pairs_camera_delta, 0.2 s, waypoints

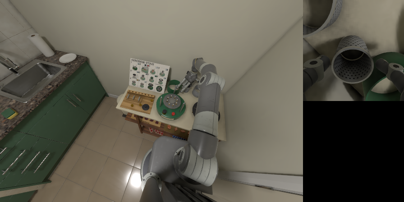R 388 -166 1087, -2 55 84, -85 43 -31, 80, tips 0 -53 176, 30 120 161, 0 50 178, -30 122 159. Base. Camera 1709, 0 -54 -84

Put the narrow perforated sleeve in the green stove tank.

position x=+0 y=+3 z=+5 rotation rx=-0.4 ry=+0.0 rz=+0.0 grip=+2 thumb thumb_x=+0 thumb_y=-1 thumb_z=+0 index index_x=+0 index_y=+5 index_z=-5 middle middle_x=+0 middle_y=+2 middle_z=+0 ring ring_x=+0 ring_y=+2 ring_z=-1 | base forward=+0 left=+0 turn_left=+0.0
